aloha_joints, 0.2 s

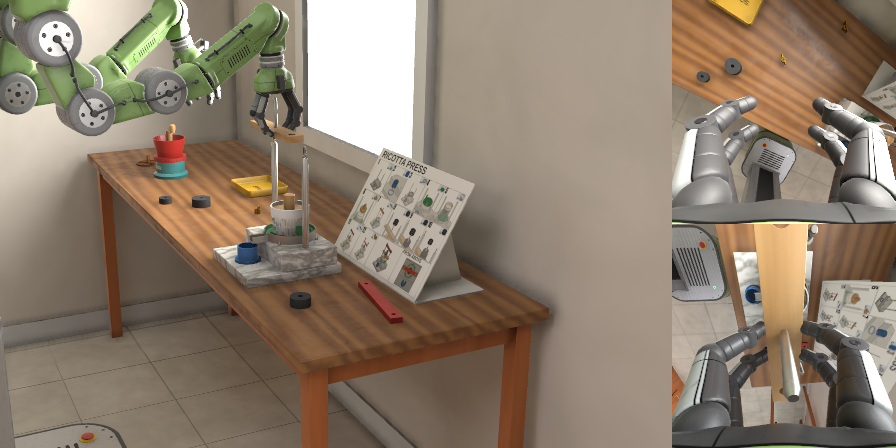R joints -7 23 64 36 105 164 112, 610 -137 1113, 8 0 -100, 100 0 8, 33, tips 19 -25 146, 18 25 146, -18 25 146, -18 -25 146. L joints 10 -12 94 47 53 -138 162, 562 278 1130, 34 5 -94, 46 -88 12, 62, tips 18 39 147, 18 -38 147, -18 -39 146, -18 38 146. Torso joints 774. Base. Camera -228 -2110 1540, 43 85 -30, 89 -45 0
[0.170, -0.211, 1.636, 0.812, 0.928, -2.409, 2.820, 0.49, 0.018, 0.039, 0.147, 0.018, -0.038, 0.147, -0.018, -0.039, 0.146, -0.018, 0.038, 0.146, -0.119, 0.397, 1.117, 0.625, 1.826, 2.867, 1.950, 0.26, 0.019, -0.025, 0.146, 0.018, 0.025, 0.146, -0.018, 0.025, 0.146, -0.018, -0.025, 0.146, 0.774, 0.000, 0.000, 0.000]

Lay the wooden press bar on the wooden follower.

[0.170, -0.210, 1.632, 0.813, 0.925, -2.406, 2.818, 0.49, 0.018, 0.040, 0.147, 0.018, -0.039, 0.147, -0.018, -0.039, 0.146, -0.018, 0.038, 0.146, -0.110, 0.500, 1.003, 0.604, 1.935, 2.758, 2.047, 0.15, 0.019, 0.002, 0.135, 0.018, -0.014, 0.127, -0.018, -0.013, 0.127, -0.018, 0.013, 0.127, 0.775, 0.000, 0.000, 0.000]
